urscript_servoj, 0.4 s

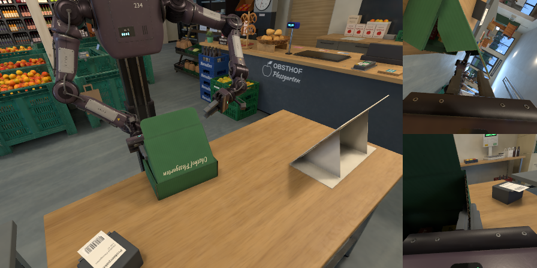R joints 13 24 -88 74 77 -15 -137, 474 -120 925, 99 -4 -10, -4 -100 -3, 2. L joints 40 69 -82 93 -12 47 -32, 430 178 1010, 17 -94 -29, 40 -21 89, 28. Torso joints 906. Base. Camera 1169 -241 1427, -75 39 -53, 49 87 -5
servoj([0.2315, 0.4189, -1.5303, 1.2904, 1.3416, -0.2672, -2.3928]) # right
rq_move(250) # right
servoj([0.6955, 1.2021, -1.4383, 1.6175, -0.2122, 0.8122, -0.5551]) # left
rq_move(190) # left
set_torso([0.906])
set_base([0.000, 0.000, 0.0000])

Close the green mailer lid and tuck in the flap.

servoj([0.2317, 0.4205, -1.5294, 1.2911, 1.3375, -0.2670, -2.3832]) # right
rq_move(255) # right
servoj([0.6915, 1.0437, -1.3655, 1.4239, -0.3351, 1.0917, -0.2528]) # left
